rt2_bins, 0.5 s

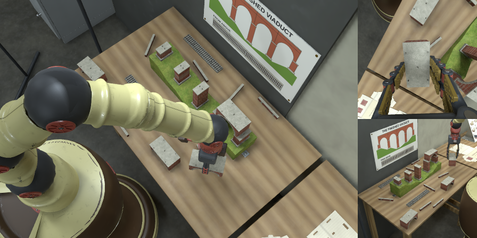R 466 -235 194, 0 -1 -100, 80 60 -1, 57. Base. Camera 223 -429 1298, 22 31 -93, 78 -63 -3

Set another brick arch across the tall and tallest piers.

0 171 192 184 128 128 72 163 128 128 128
